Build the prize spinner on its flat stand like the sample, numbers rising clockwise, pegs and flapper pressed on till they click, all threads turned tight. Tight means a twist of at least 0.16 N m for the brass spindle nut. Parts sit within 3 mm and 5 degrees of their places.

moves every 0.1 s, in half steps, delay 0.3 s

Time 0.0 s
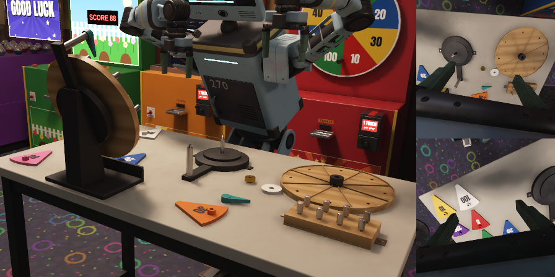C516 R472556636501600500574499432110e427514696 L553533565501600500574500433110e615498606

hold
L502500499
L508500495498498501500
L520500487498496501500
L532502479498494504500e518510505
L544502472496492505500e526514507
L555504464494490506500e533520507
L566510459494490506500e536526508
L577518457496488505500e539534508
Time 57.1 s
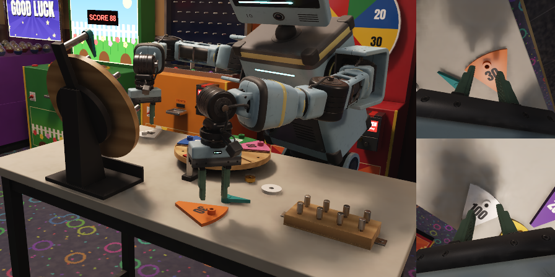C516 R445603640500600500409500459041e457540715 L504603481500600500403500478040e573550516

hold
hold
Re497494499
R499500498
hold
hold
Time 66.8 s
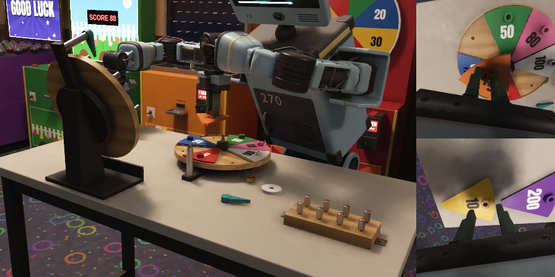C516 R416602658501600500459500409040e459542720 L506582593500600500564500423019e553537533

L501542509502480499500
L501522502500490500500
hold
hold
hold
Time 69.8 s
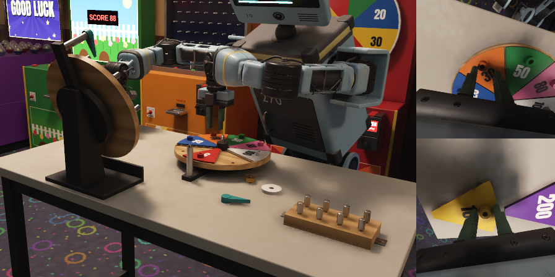C516 R416613658500600500459500409023e459544720 L509594602500600499585499447030e550542537

R502496499 L543502376499520498500e597510429
R506478494500502500500 L544504378499520498500e599510440
R512462482500508500500 L543504379499520498500e602512448
R534462454500514500500 L542504377500520500500e600512459
R555472423502520499500 L542504377500520500500e596510468
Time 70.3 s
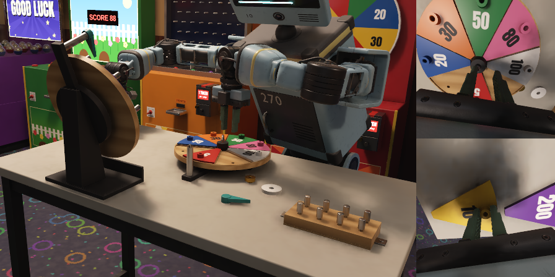C516 R417612658500600500459500409019e459545720 L519589571500600499574500432030e573541516

R566476404502522499500 L542504374499520498500e596504475
R572478398499524498500 L543504376499520498500
R574480397497526499500 L544504378500520500500
R574484401500526500500e480482422 L543506379500520500500
R575482399500526500500e484478413 L542504377497520499500
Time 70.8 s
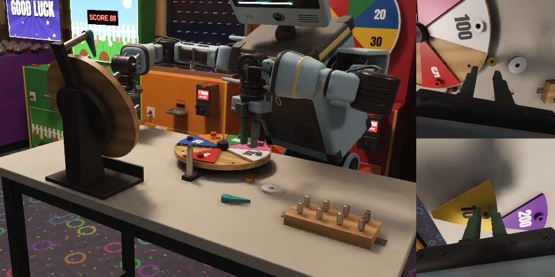C516 R427604643500600501446501416019e456541712 L531590537500600500559500419030e601544505

R574480397499526498500e487480408 L543504376497522499500
R574480397499526498500e494482403 L543504379500522500500
R574480397500526500500e501480399 L541504380500520500500
R575482399500524500500e509480396 L539508388500518500500
R573480400500524500500 L533512404498516501500
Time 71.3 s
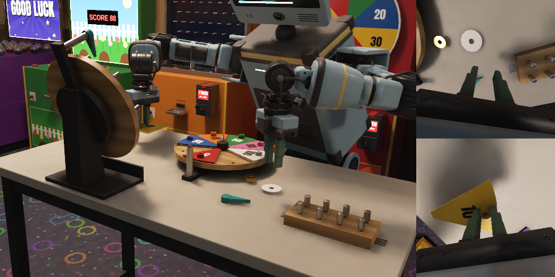C516 R446599617501600500429501430019e451536690 L542591507500600500545500410030e619546504

R573482400500526500500 L522518435497512499500
R573484400498526501500 L510522465497508499500
R567496408497522499500 L503516486
R557510422499520498500
R536524450500514500500 L498500501500500500500
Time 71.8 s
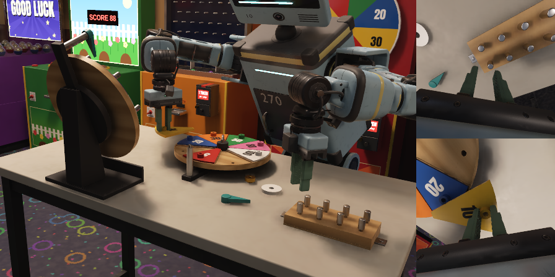C516 R466594589501600501414501449019e455532660 L552593477500600501529501404030e624547504

R517528475498508501500e513506472
R505518492
R500506500499502498500
hold
R500500500500500500500
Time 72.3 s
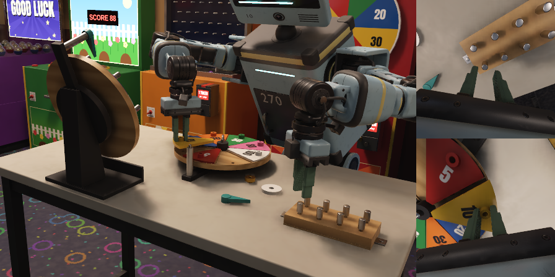C516 R480596569501600501406501465019e462533642 L553596474500600500526500403030e624547504

R500500500499500503500
R504506502500500507500
R508510505498500511500
R507512503498500508500
R503514501
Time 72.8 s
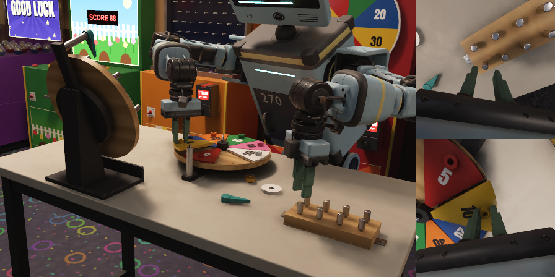C516 R480597569501600500406501466019e462533642 L553596474500600500526500404030e624547504

R503512501502500499500
R506506501502500496500
R507504503
R506504501501500497500
R503504501499500496500
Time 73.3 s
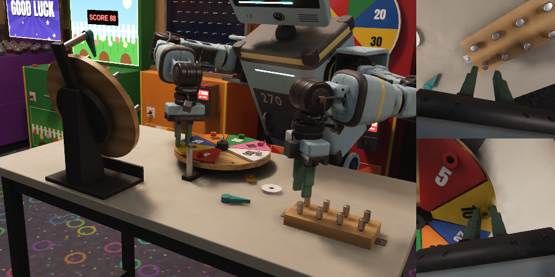C516 R482601569496600500406496467019e462533641 L553596474500600500526500404030e624547504

R500506500501500494500
R497506499
R497504499501500497500
hold
hold
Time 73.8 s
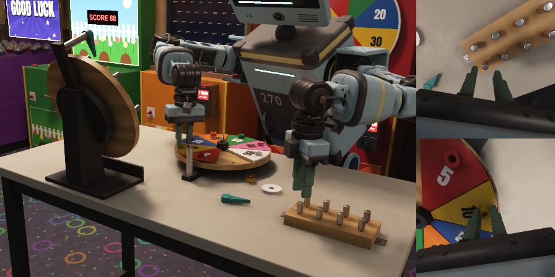C516 R483601569499600500406499466019e462535641 L553596474500600500526500404030e624547504

hold
R500502500500500500515
hold
hold
hold
hold
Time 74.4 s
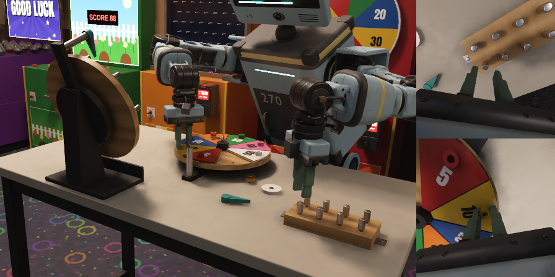C516 R482602569501600501406501466024e462535641 L553596474500600500526500404030e624547504

hold
R498492501
R495474503
R477464515500502500506
R446474535
R421490554500500500500
R407502563
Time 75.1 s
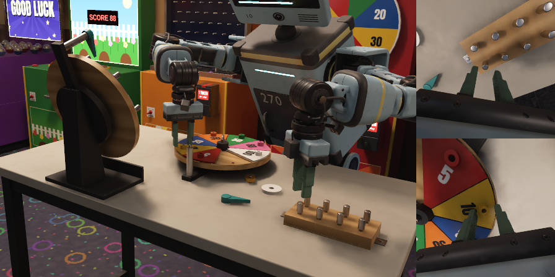C516 R481598570501600501406501466035e462534642 L553596474500600500526500404030e624547504

R403508568e473504575 L500500500
R403508568e478504576
R401506567e483506569
R401510567
R403510568
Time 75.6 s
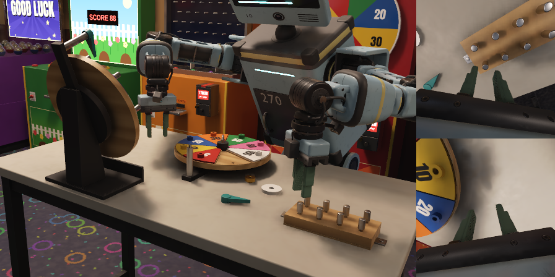C516 R459597586501600501406501467040e455534659 L553596474500600500526500404030e624547504

R403508568
R402506566
R402508566
R403508568
R403508568e500504522
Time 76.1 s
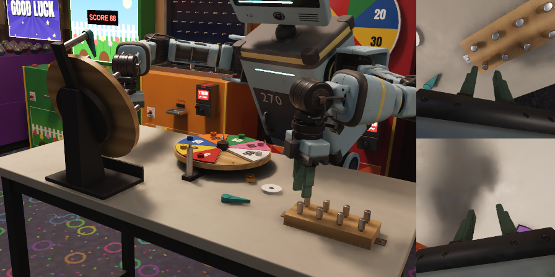C516 R432600605501600500406501467040e451537676 L553596474500600500526500404030e624547504

R410508564
R421506554
R439508542
R458502527
R477500515
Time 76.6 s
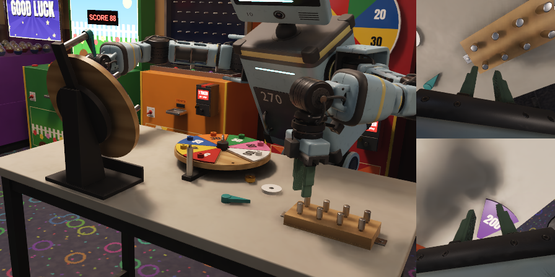C516 R406602623501600500406501467040e451539684 L553596474500600500526500404030e624546504

R492500505
R498502501
hold
hold
R498514501498500501500
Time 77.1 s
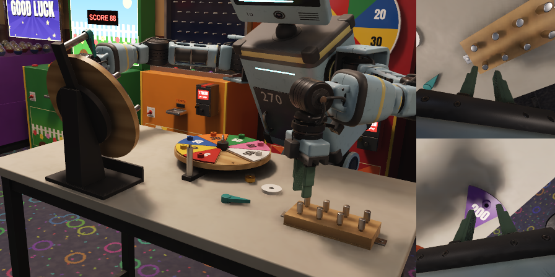C516 R398602628501600500406501467040e450541683 L553596474500600500526500404030e624547504

R497528502
R497536502
R498532501
R500530500
R502524499500500500460
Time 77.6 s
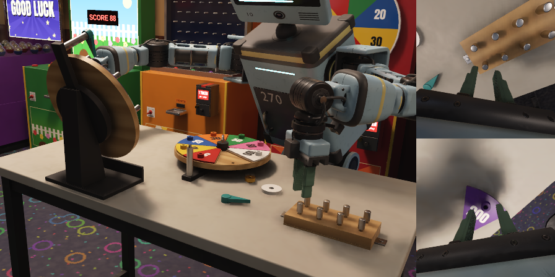C516 R398607629500600499406500467040e450542683 L553596474500600500526500404030e624547504

R502514499
hold
hold
R502498499
R507480496500498500500
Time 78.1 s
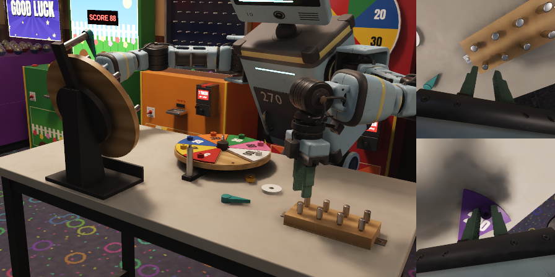C516 R398613629500600500406500467020e450546683 L553596474500600500526500404030e624547504

R518462488500496500500
R547460467500492500500
R575468446500486500500
R593476434500484500500e500476493
R602478429499484498500
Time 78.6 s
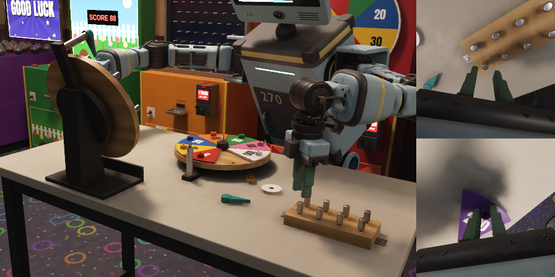C516 R401607627500600499406500465019e450544684 L553596474500600500526500404030e624547504

R606478428501484497500
R603476428499484498500
R604480429500484500500
R605478427500484500500e507480448
R605478427499482498500e509478441
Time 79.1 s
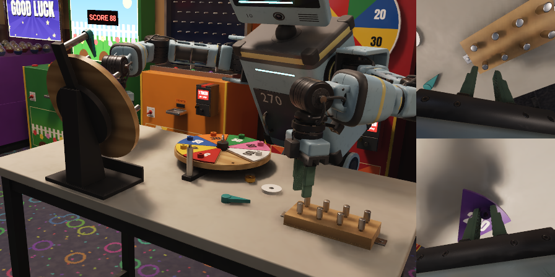C516 R427601608500600500413500451019e451538681 L553596474500600500526500404030e624547504

R604480429499482498500e513484432
R604480429500484500500e517488427
R603478428500484500500e523484423
R605478427499484498500e528486419
R605480427499484498500e535488418
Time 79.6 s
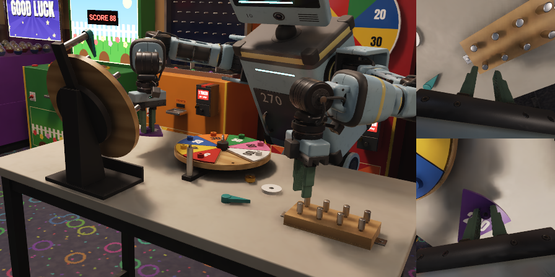C516 R456595588500600499422500438019e453534666 L553596474500600500526500404030e624547504

R604480429500484500500e542486418
R604478429500482500500e550486415
R604478429500482500500e557490415
R603480428499484498500e563492418
R604492429500484500500e572500417
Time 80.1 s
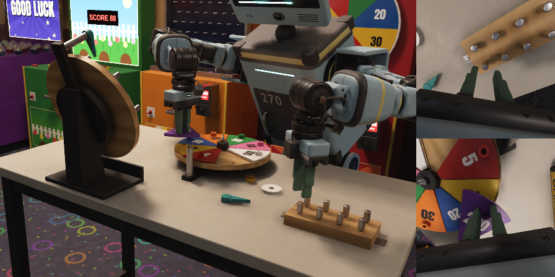C516 R484589568501600500432500426019e462530644 L553596474500600500526500404030e624547504

R603502430500484500500e577508421
R588526440499484498500e568516436
R566548455497486499500e552526452
R536552474498490501500e529532474
R512540490498494501500
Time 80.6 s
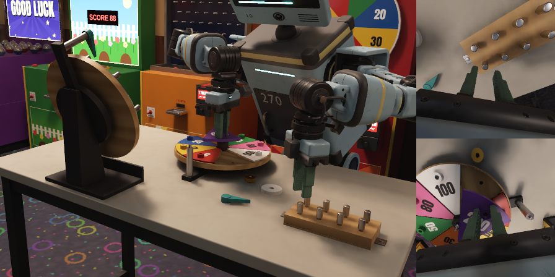C516 R512587549501600501445501416019e480529621 L553596474500600500526500404030e624547504

R502522499
hold
hold
hold
R496508501494500499500
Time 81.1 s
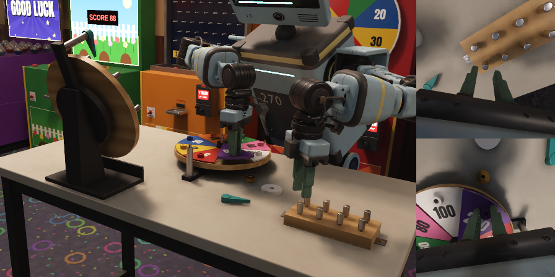C516 R519597544501600500451500413019e488535613 L553596474500600500526500404030e624547504

R495514503489502498500
R497514502
R498512501
R499510503502500499500
R499506506503500501500
R497504507503500501500
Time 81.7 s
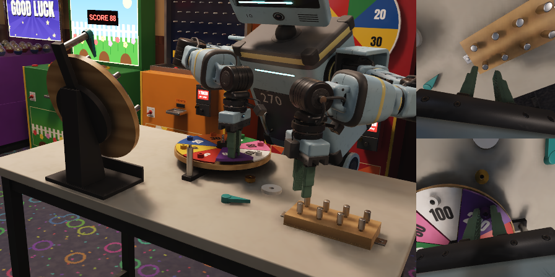C516 R519599544502600495450496414019e485536615 L553596474500600500526500404030e624547504

R499502506503500501500
R499504503506500501500
R500506500507500503500
R501506497506500501500
R501504497
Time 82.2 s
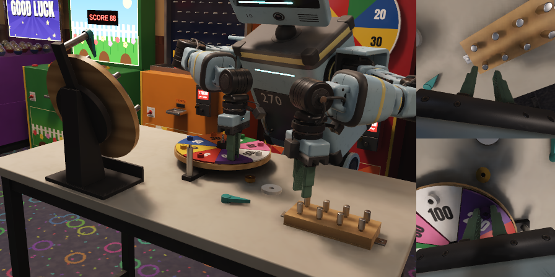C516 R518601545502600496450498414019e485537615 L553596474500600500526500404030e624547504

R502502499
hold
R502502499500500500500
hold
R500502500500500500515 L500502500
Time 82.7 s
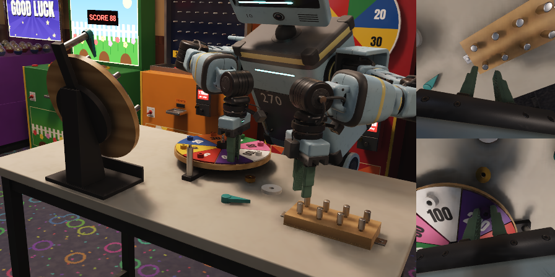C516 R518602545501600500450501413019e487538614 L553596474500600500526500404030e624547504

L500516500
L500530500498500501500
L501534502e508504502
R500498500 L500532500
R498480501 L500530500
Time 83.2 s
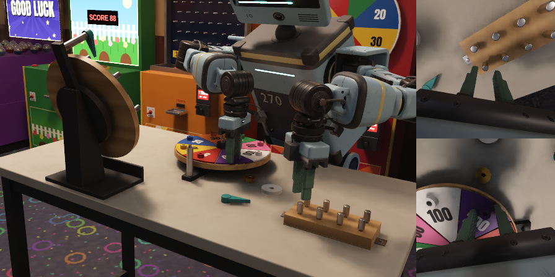C516 R519602545501600500450501413034e487538614 L553598474500600500526500404030e624548504

R495458508 L500526500500500500470
R482448538 L500512500
R468450571 L500504500
R455462596
R450476609
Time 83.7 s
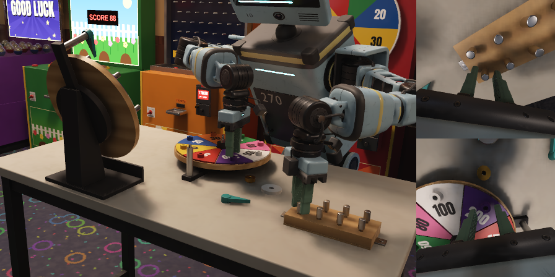C516 R518596546501600500450501413034e486535615 L553606474500600499526499404022e624550504

R449484615
R449488615e433484606 L500496500
R449488615e444484608 L500478500
R449486615e450490617 L496456505500502500500
R448486618e459496620 L482448524500508500500
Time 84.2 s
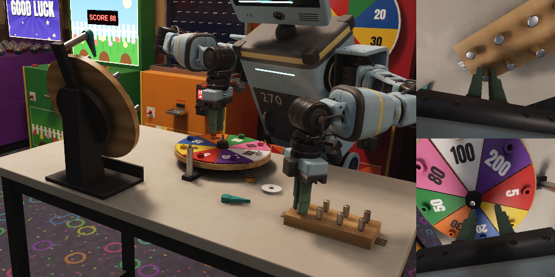C516 R506588574501600499450500413034e467528636 L553606475500600499526499404013e624550504

R448488618e468500626 L464452547500514500500
R446490619e478506631 L444468572501518497500
R447488616e489510634 L429482592501520497500
R447488616e500518639 L421488602500524500500
R447486616e512524643 L421488602501524502500
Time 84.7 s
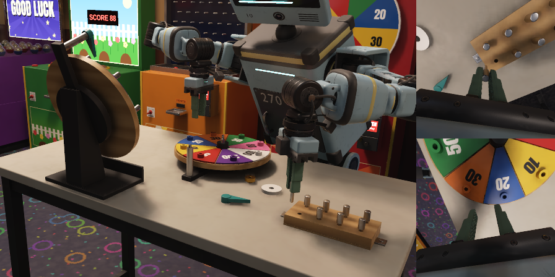C516 R492585606501600499450500413034e454526668 L547595482500600499519499402013e622547504

R448488618e527526643 L422492604502524499500
R447486616 L424490603500524500500
R447486616 L424490603500524500500e414492518
R448488618 L423492601502524499500e411490525
R448488618 L421490602503524501500e408490531
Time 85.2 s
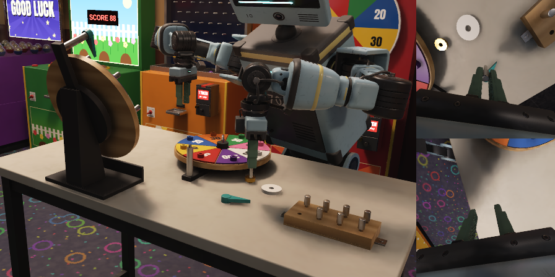C516 R478581637501600499450500413034e456531707 L526592510501600499497499400013e605546505

R449488615 L423490601501522502500
R454488604 L432492593500520500500
R461490590 L440492580500518500500
R472494566 L456496557501514502500
R481496544 L471496536501510502500
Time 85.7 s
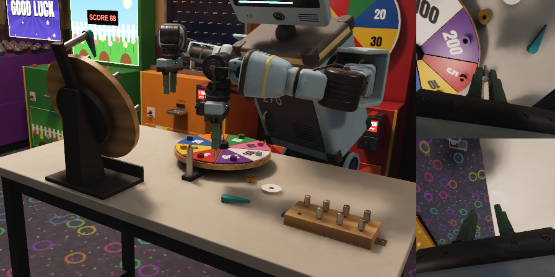C516 R466578665501600499450500413034e473543739 L507590535501600499477500403013e580544512

R490498521 L487498516
hold
hold
hold
L501512502
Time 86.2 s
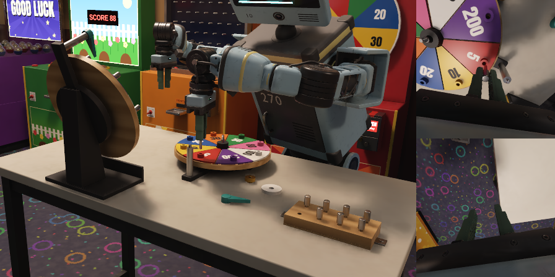C516 R459577681501600499450500413034e483549748 L496588549500600500466500406013e567543520

L503522505
L502524503e502506499
L500520500
L499520498
R500500500 L499522498
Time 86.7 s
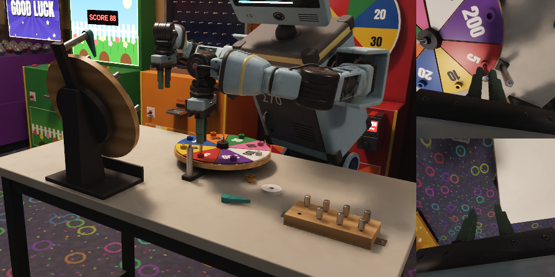C516 R459577681501600499450500413034e483549748 L497592549500600500466500406013e567545520

L499520498
L501522497
L501520497
L501522497
L499526498
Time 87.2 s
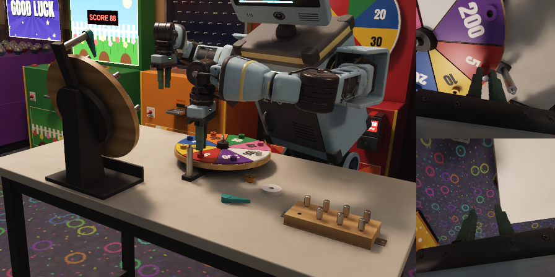C516 R459577681501600499450500413034e483549748 L497596549500600500466500406013e568547520

L499526498
L501520497
L501514497
L501504497
L501496497
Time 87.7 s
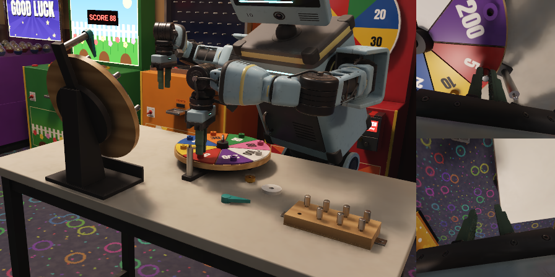C516 R459576681501600499450500413034e483549748 L497599549500600500466500406013e568548519

L501494497
L500494500500500500500
hold
hold
L500498500500500500513
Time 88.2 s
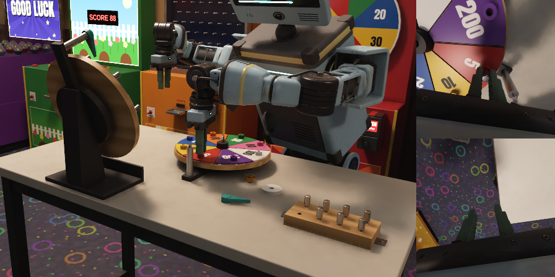C516 R459577681501600499450500413034e483549748 L497599549501600500466500406013e568548519

hold
hold
hold
hold
hold
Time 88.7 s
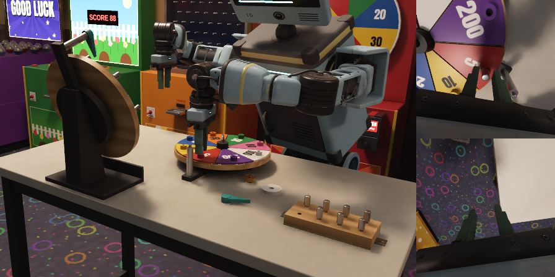C516 R459576681501600499450500413034e483549748 L497598549501600500466500406026e568548519

hold
L500488500
L500466500500500500504
L512458482500496500500
L535466455500490500500e542478473
L558482428500486500500e566486459
L571498411500484500500e585498454
L576506405500484500500
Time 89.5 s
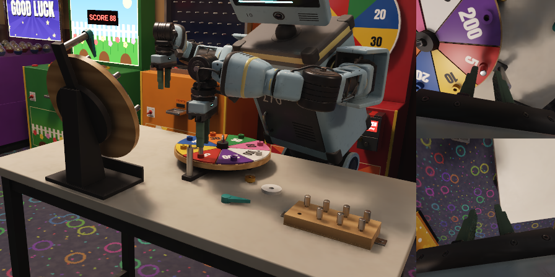C516 R459577681501600499450500413034e483549748 L499592546501600500468500405030e569545519

L576508405500484500500
L577510406499482498500
L578510404499482498500e587502479
L578508404500484500500e586500485
L578508404500484500500e582502490
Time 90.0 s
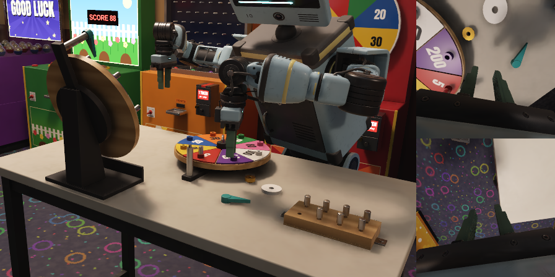C516 R459576681501600499450500413034e483549748 L518592522500600500483500401030e591545508

L577510406500482500500e578504495
L577508406500482500500
L576508405499482498500
L576510405497482499500
L574512409498484501500
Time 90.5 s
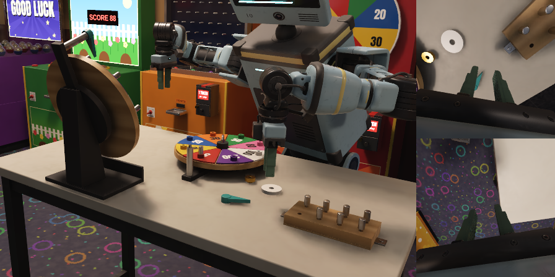C516 R459576681501600499450500413034e483549748 L540594496500600500499500400030e614546504

L569516416500486500500
L550524438499488498500e524500504
L527536465497492499500
L510540486498496501500
L504538495500498500470
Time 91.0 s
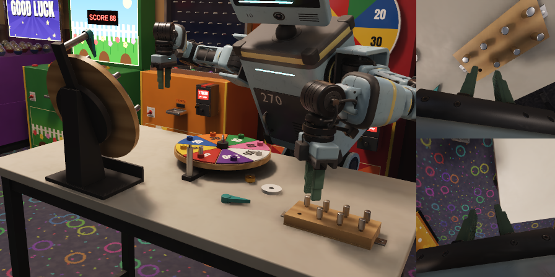C516 R459576681501600499450500413034e483549748 L560598471500600500515500401030e628548505

L502526499
hold
hold
hold
hold
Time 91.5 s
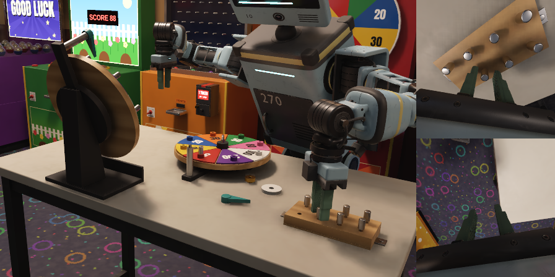C516 R459576681501600499450500413034e482549748 L562606468500600500517499402030e630550505

hold
hold
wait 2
L500478500
L497456502500502500500
L487440516500510500500
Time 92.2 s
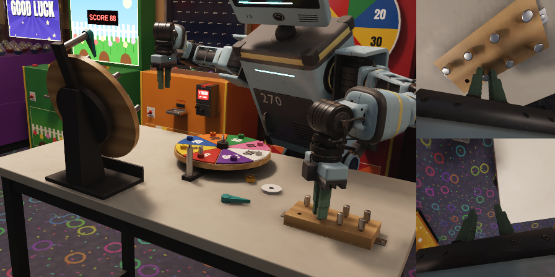C516 R459576681501600499450500413034e482549748 L562606468500600499517499402013e630550505

L473438535500520500500
L451448561500528500500
L432466585502534499500e465484497
L422480596501538497500e447486496
Re499504498 L420488598500538500500e443492497
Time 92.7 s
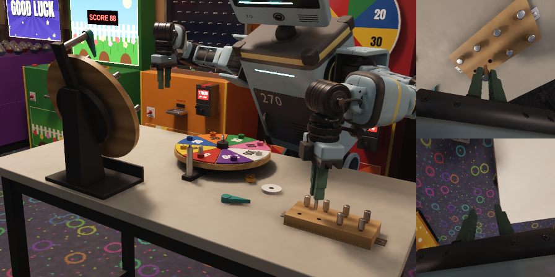C516 R459576681501600499450500413034e482549748 L559595472500600499510499400013e629547505

L423492598500538500500e437496498
L423488598500538500500e432496502
L422486599503538501500e422496505
L422492599502538499500e418496510
L422490599500538500500e413490516
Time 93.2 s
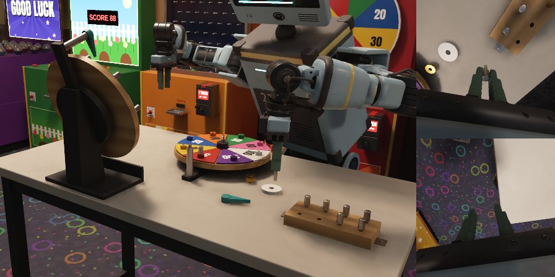C516 R459577681501600500450500413034e482550748 L541589494501600499479499402013e615544504

L422488599500538500500e408488524
L423490598501538502500e405490531
L423490598501538502500
L423490598500538500500
L422490599500538500500
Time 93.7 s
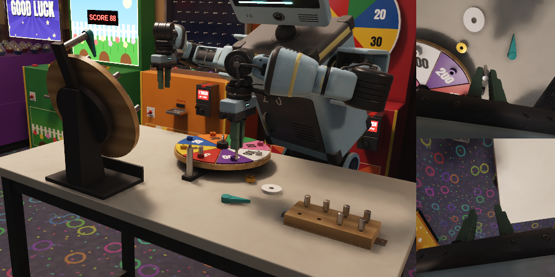C516 R459576681501600499450500413034e482549748 L518586524501600499442500419013e592542508

L422490599501538502500e411486561
L425494597501536502500
L433504587500534500500
L443518573500530500500
L463528546501522502500
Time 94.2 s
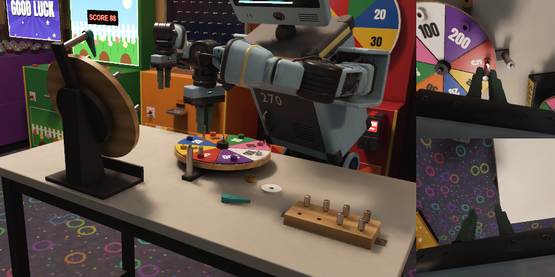C516 R459577681501600500450500413034e482549748 L496583552501600499417500445013e566539521

L483530521501514502500
L494520506
L498506501
hold
hold
